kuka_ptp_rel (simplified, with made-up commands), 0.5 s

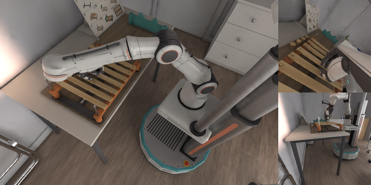R joints -47 40 65 -83 132 79, 555 322 905, -1 -15 -99, 16 -98 14, 11, tips 22 52 174, 33 85 177, 9 84 177, -14 58 91, -30 56 82. Torso joints 382. Base. Camera 60 635 1617, 27 -46 -84, -79 -61 8

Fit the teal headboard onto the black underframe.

PTP_REL {A1 9.85, A2 -11.11, A3 15.42, A4 5.50, A5 -13.25, A6 1.63}
GRIP(21.6)
SET_thumb({thumb_x -0.7, thumb_y -6.0, thumb_z 1.9})
SET_index({index_x 0.6, index_y 3.3, index_z 0.7})
SET_middle({middle_x 0.0, middle_y 3.0, middle_z 1.1})
SET_ring({ring_x 0.0, ring_y -0.5, ring_z 2.3})
SET_little({little_x 0.0, little_y -0.7, little_z 2.3})
